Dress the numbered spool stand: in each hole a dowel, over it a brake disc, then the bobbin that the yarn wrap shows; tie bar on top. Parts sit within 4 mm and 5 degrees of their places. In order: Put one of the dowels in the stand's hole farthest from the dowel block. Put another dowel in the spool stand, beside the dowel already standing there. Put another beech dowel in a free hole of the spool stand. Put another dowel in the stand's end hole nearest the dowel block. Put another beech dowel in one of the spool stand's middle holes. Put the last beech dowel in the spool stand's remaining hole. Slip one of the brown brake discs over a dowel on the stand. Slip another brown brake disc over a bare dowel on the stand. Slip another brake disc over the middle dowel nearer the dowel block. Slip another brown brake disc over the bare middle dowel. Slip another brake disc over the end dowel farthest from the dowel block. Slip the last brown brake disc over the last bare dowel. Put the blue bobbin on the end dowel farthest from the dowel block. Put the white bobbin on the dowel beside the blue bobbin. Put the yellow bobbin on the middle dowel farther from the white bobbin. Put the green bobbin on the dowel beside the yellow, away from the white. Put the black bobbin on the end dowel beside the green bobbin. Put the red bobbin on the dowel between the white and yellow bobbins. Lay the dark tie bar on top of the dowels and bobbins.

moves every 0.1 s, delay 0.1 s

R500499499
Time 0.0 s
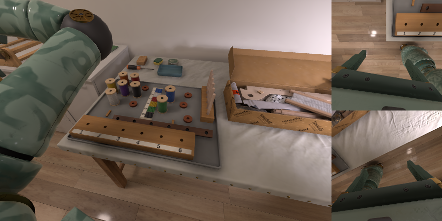C546 R640545273500600500590500456110e570487253 L389565323500600500590500457110e461524325 E524545

L500500499 B501499501
B503496502
R500500500 L500499499 B505493504
B508489507
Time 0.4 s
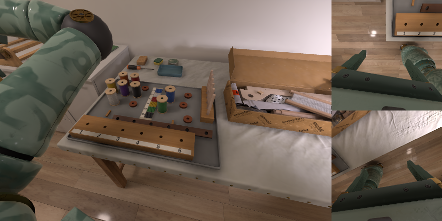C546 R640544273500600500590500456110e570487253 L390565323500600500590500457110e461524325 E524545

B511485509
B513482511
B515479512
B517477514
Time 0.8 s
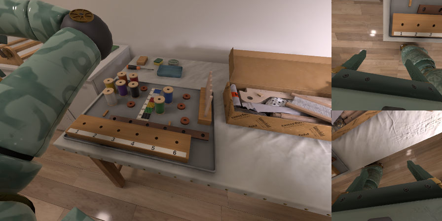C546 R640544273500600500590500456110e570488253 L390565323500600500590500457110e461524325 E524545

B519475515
B520473516
B521471517
B522470518
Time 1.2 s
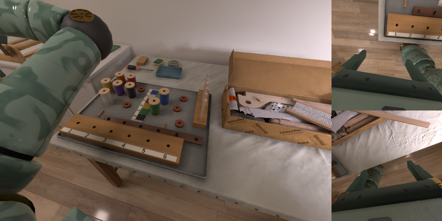C546 R640545273500600500590500456110e570488253 L389565323500600500590500457110e461524325 E524545

B523469519
B523469519
B522470518
B522470518
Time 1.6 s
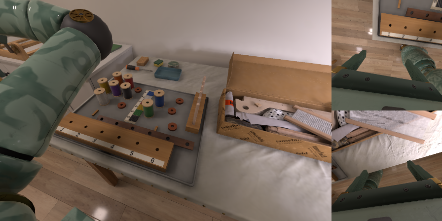C546 R640545273500600500590500456110e570488253 L389565323500600500590500457110e461524325 E524545

B521471517
B520474516
B518476515
B516478513
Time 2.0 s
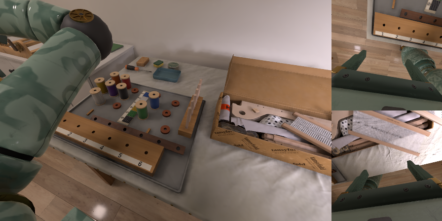C546 R640545273500600500590500456110e570487253 L389565323500600500590500457110e461524325 E524545

B514481511
B512483510
B509487508
B507490506
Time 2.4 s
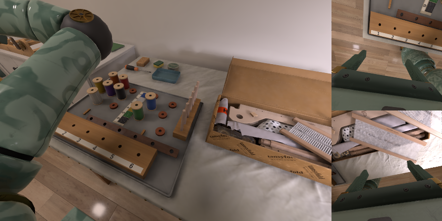C546 R640545273500600500590500457110e569487253 L389565323500600500590500457110e461524325 E524545

B504494503
hold
hold
hold
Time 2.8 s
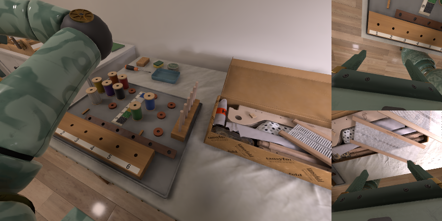C546 R640545273500600500590500456110e570488253 L389565323500600500590500457110e461524325 E524545

hold
hold
E503503
E518518
E538538
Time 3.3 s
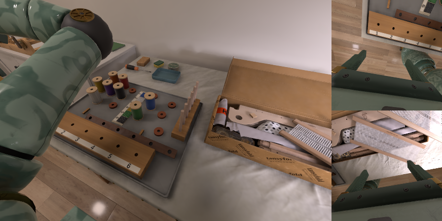C547 R641544270500600500589500455110e570487252 L391565325500600500590500455110e463523326 E526546

E550550
E542542
hold
hold
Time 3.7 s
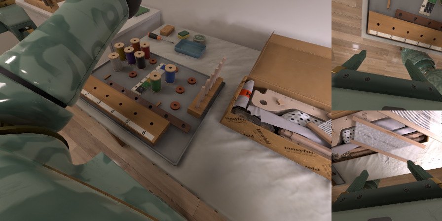C557 R646541247500600500580500440110e573484241 L410561345500600500580500440110e480520333 E536556

hold
hold
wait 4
L499498500500499501500
L498496500500499502500
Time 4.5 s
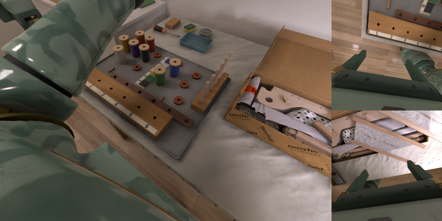C558 R646540245500600500579500439110e573483240 L411561346500600500580500439110e482520333 E536557

L498493500500498503500
L498491501500497504500e502505500
L497488502501497505500e501507501
L497486502501496506500e501508501
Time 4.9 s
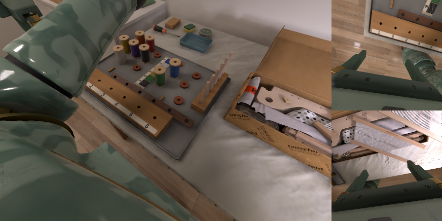C558 R646541245500600500579500439110e573484241 L411558347494600500582505442110e483522333 E536557

L498484502501495507500e504508500
L498481503501494508500e503508500
L499479503501494509500e505508499
L500477503501493511500e506511499
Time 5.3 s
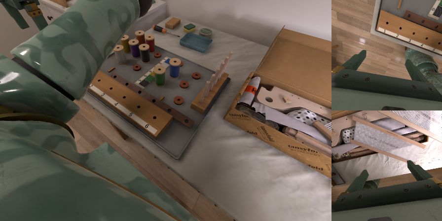C558 R646540245500600500579500439110e573483240 L410550348483599501585515449110e484525333 E536557

L503475503502493512500e506513499
L506473504503493512500e505514499
L509472505503493513500e506515498
L512470505504492515500e507516497
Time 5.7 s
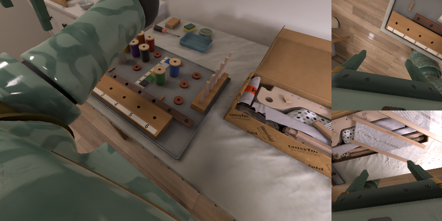C558 R646540245500600500579500439110e573483240 L412539350466594502586532459110e487531332 E536557

L516469505505492516500e507517497
L520470505505492516500e507518497
L525470504506493517500e508520495
L531471504507493519500e508522494
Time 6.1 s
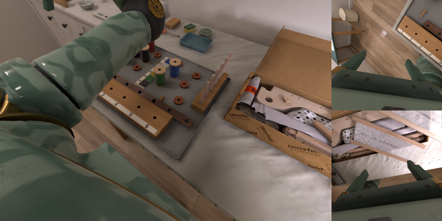C558 R646540245500600500579500439110e573483240 L420526352444583503579555473110e490539330 E536557

L537473503509493520500e508524493
L542476502510494520500e508524492
L546479501510496520500e508524491
L551483499512497521500e507526490
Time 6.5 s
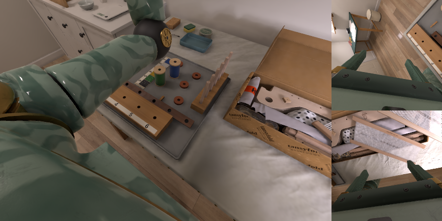C558 R646541245500600500579500439110e573484240 L437514354421561507560579489110e494550327 E536557

L557488497513498522500e507528488
L566494500510504523500e507528485
L579502513498516526500e509526482
L593512532477529529500e512519481
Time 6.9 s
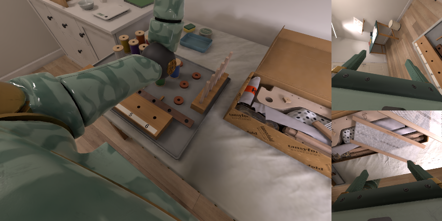C558 R646541245500600500579500439110e573483240 L464510354406529518530595502110e497561320 E536557

L600522544459537530500e514509484
L599526540454537531500e514499488
L588517519470527533500e510496492
L566496492506510530500
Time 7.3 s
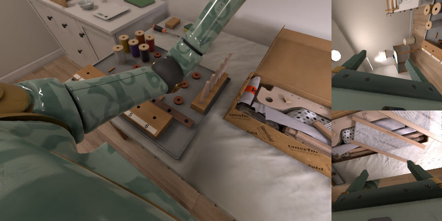C558 R646540245500600500579500439110e573483240 L507519369417506555473582450110e503562314 E536557

L543477468542500521500
L535471452560502517500
L538477442566509518500e492507506
L542490441566518521500e488509507
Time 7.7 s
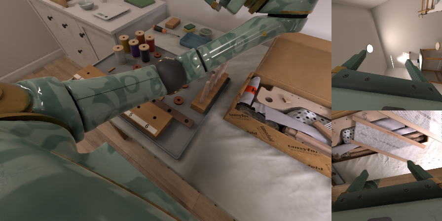C558 R646541245500600500579500439110e573483240 L527511353426447542444583506110e501564316 E536557

L532500470546529520500
L511501515512533515500
L498498542486530512500
L502500544477528514500
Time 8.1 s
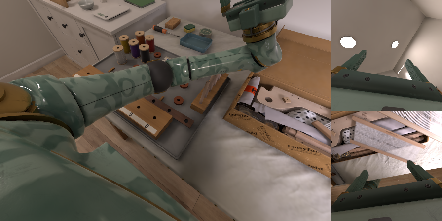C558 R646541245500600500579500439110e573483240 L537510348457417535446555564110e488568324 E536557

L511507534477529517500
L519514520479531520500
L523520504481533523500
L526527488482535524500
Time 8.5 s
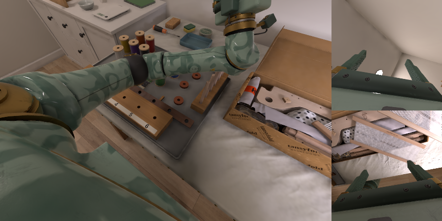C558 R646541245500600500579500439110e573483240 L544515360504429571460564566110e469569333 E536557

L529539481478538520500e460494512
L528547489468536510500e473493508
L525548504458526498500e490493504
L522546513453516491500e502493502
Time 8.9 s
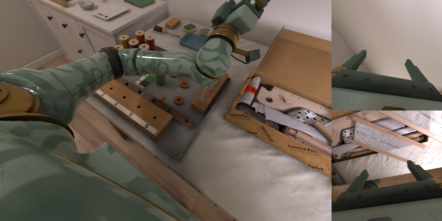C558 R646540245500600500579500439110e573483240 L556532355556465575479582553110e458567336 E536557

L519545511451510489500e507494501
L516545505450506488500e508495501
L514544497450503488500e508495501
L513542489450501489500e508495501
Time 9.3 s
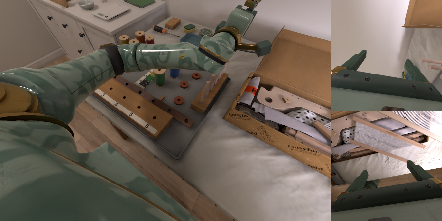C558 R646541245500600500579500439110e573484241 L564552359565512575500599485110e462565336 E536557

L511537482450499490500e507495501
L508532476450497491500e507494501
L507528470452495493500e507494501
L505522466453494495500e508495500
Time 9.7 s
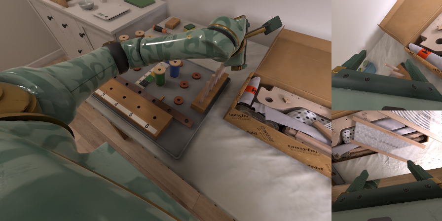C558 R646540245500600500579500439110e573483240 L568567351568551552514561422110e465563337 E536557

L504516462454493497500e507495500
L502510460456492499500e507494500
L500505458457492501500e507495500
L499499458459493503500e506495500
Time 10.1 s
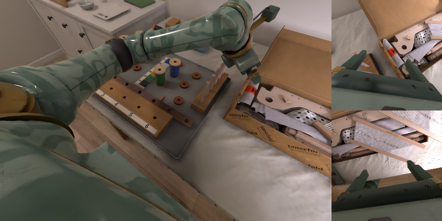C558 R646541245500600500579500439110e573484241 L570574334567573517526499403110e468561337 E536557

L497495460462493505500e506493501
L493492463468495508500
L489491468476498511500
L483493477487502515500e504474505
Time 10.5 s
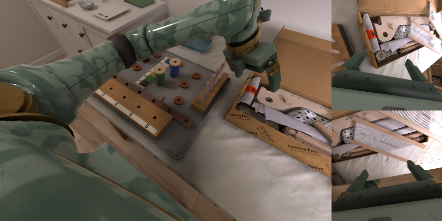C558 R646540245500600500579500439110e573483240 L568571317560578482537453419110e470556337 E536557

L477497489499505517500e502465506
L475500501507506516500e499463506
L475500508510507515500e498465504
L475499512510506514500e497467503
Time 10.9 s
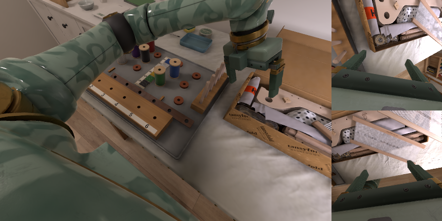C557 R646541245500600500579500439110e573483241 L559570314539590479542462417110e470542340 E536557

L476497513509505513500e497469501
L476496514508503512500e496472500
L478495513507502511500e496474499
L479494512506502511500e496477499
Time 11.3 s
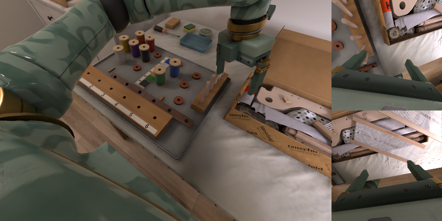C558 R646541245500600500579500439110e573484241 L549569320521597489542481411110e468530340 E536557

L481493512505502509500e497478498
L483494511504501508500
L484493510504500507500
L486494508503500506500
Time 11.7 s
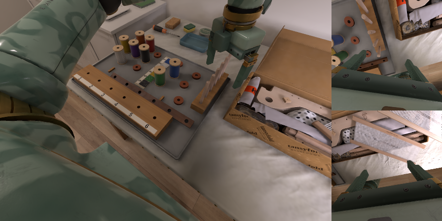C558 R646541245500600500579500439110e573483241 L541567325508600496541493409110e466522339 E536557

L489495506503500505500e497488498
L491495505502500504500e497489498
L493496504501500503500e498490498
L495497502501500502500e499495499
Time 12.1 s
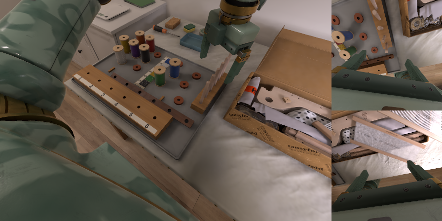C558 R646541245500600500579500439110e573483241 L537565327501600499542499409110e465517338 E536557

Le499499500
hold
hold
hold
hold
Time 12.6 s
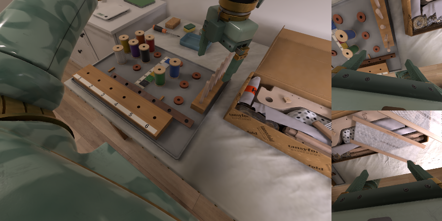C558 R646540245500600500579500439110e573483240 L536564328500600500542500409110e465517338 E536557

L500504499500500500460
L500510498500500500460
L501518497500500500460
L501524497500501500460
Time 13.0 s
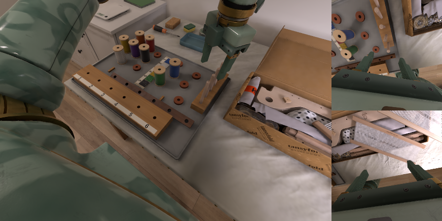C558 R646540245500600500579500439110e573483240 L536569327500600500542500409062e465519339 E536557

L501529497
L500531498
L499530499
L499527499
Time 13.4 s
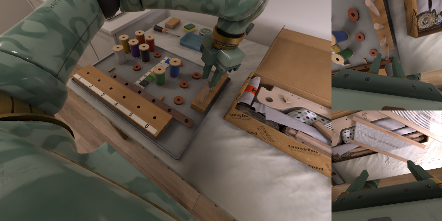C558 R646540245500600500579500439110e573483240 L536582327500600500541500409030e466528340 E536557

L499520499
L500512499
L500505499
L500501500
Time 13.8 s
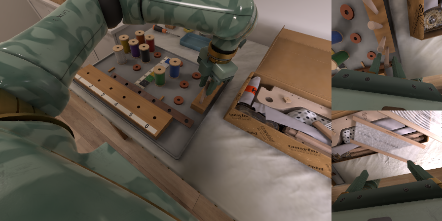C558 R646540245500600500579500439110e573483240 L536588326500600500541500409030e466532341 E536557

hold
L499499500500500500470
hold
hold
hold
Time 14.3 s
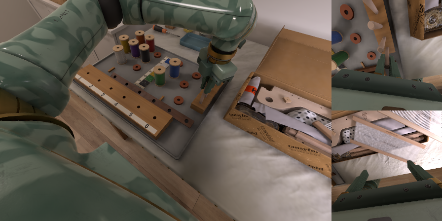C558 R646540245500600500579500439110e573483240 L536588327500600500541500409011e466532341 E536557

L500498499
L500493499
L500486500
L499474500
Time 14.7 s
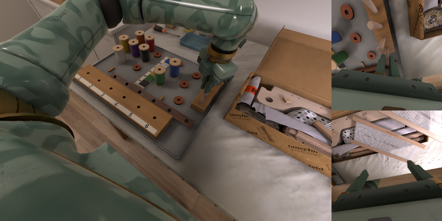C558 R646540245500600500579500439110e573483240 L536586326500600500541500409011e466530340 E536557

L497465501
L488466504500499500500
L476474508500498500500
L463486512500498500500
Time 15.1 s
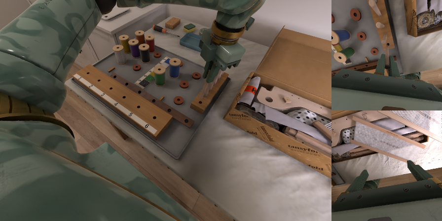C557 R646540245500600500579500439110e573483240 L533573328500600500542500409011e460521340 E536557

L453495515500498500500
L448499516499497501500
L446500517499497501500
L445500518500497501500
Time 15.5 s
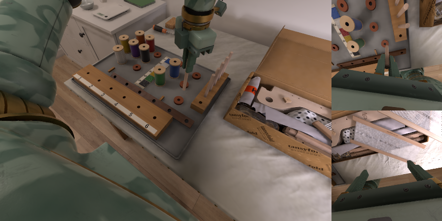C558 R646540245500600500579500439110e573483240 L513571335501600500545500411011e438522341 E536557

L446500517500497501500
L446501517
L446501517500498501500
L446500518500497501500
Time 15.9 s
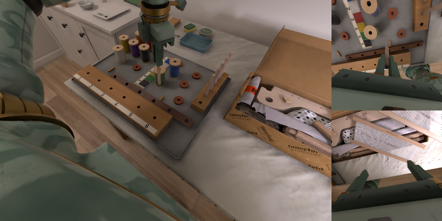C558 R646540245500600500579500439110e573483240 L490571343501600500548500412011e416526335 E536557

L446500518500497501500
L446501518500497501500
L446501518500497501500
L446500518500497501500
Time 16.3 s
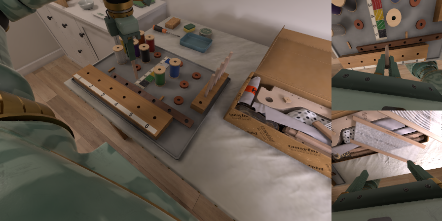C558 R646540245500600500579500439110e573483240 L467571351501600500552500415011e399532325 E536557

L445500519500497501500
L445501519500497501500
L446501518500497501500
L446500518500497501500
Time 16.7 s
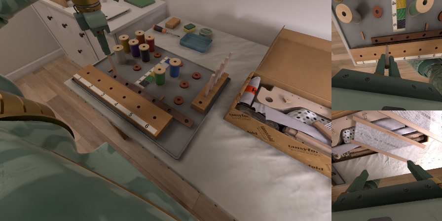C558 R646540245500600500579500439110e573483240 L444572360500600500556499417011e388536315 E536557

L446500518500497501500
L449502517
L454504515501498501500
L464507512
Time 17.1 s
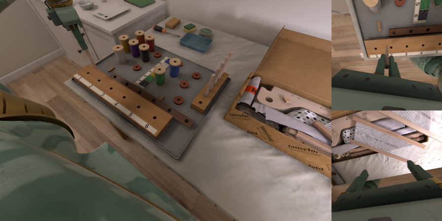C558 R646540245500600500579500439110e573483240 L421572367500600499559499419011e384538309 E536557

L475510508500498501500
L487510504
L495507502
L499504500
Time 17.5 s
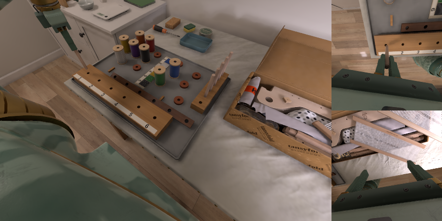C558 R646540245500600500579500439110e573483240 L412576371500600500561500421011e383539307 E536557

hold
hold
hold
L500499500
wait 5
L500499499
hold
hold
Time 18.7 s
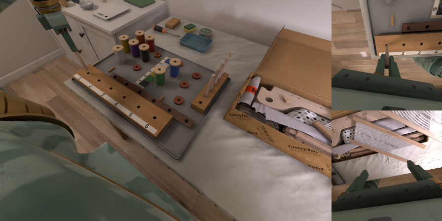C558 R646540245500600500579500439110e573483240 L412577371500600500561500421011e383539307 E536557

L498503498
L496506498
L497509498
L498511499
